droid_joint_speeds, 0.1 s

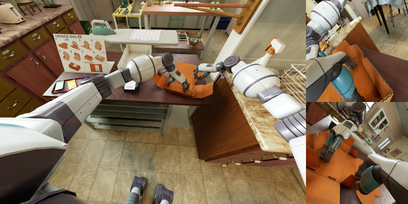R joints 85 31 -68 59 108 -51 -70, 910 -121 55, 21 17 -96, 24 94 22, 0, tips 21 46 152, 30 63 153, 5 69 154. L joints 77 27 -62 76 88 -65 -64, 778 16 19, 14 -4 -99, 11 99 -2, 119, tips 22 15 151, 29 -125 155, 6 -130 155. Torso joints 490. Base. Head 18 55. Camera 174 23 625, 55 18 -82, 31 -95 0

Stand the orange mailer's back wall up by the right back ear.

[0.03, 0.20, -0.11, 0.50, -0.24, 0.07, 0.30, 1.00, 0.000, 0.000, 0.000, 0.000, 0.000, 0.000, 0.000, 0.000, 0.000, 0.00, 0.00, 0.00, 0.01, 0.00, 0.00, 0.00, 0.09, 0.000, 0.000, 0.000, 0.000, 0.000, 0.000, 0.000, 0.000, 0.000, 0.000, 0.000, 0.000, 0.00, 0.00, 0.00]
